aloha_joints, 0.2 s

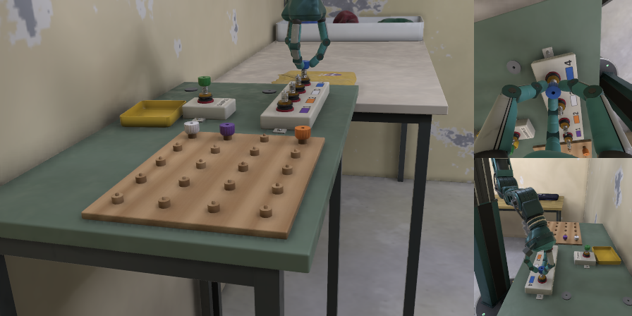R joints 38 25 72 10 -58 164, 493 -300 85, 0 0 -100, -91 42 0, 22, tips 0 -19 152, 17 10 152, -17 10 152. Torso joints 828. Base. Camera -68 785 292, 54 -77 -34, -83 -56 -4
[0.662, 0.438, 1.256, 0.176, -1.012, 2.869, 0.15, 0.000, -0.019, 0.152, 0.017, 0.010, 0.152, -0.017, 0.010, 0.152, 0.828, 0.000, 0.000, 0.000]

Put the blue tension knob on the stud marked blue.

[0.699, 0.463, 1.214, 0.371, -1.079, 2.543, 0.16, 0.000, -0.020, 0.152, 0.017, 0.009, 0.152, -0.018, 0.010, 0.152, 0.828, 0.000, 0.000, 0.000]
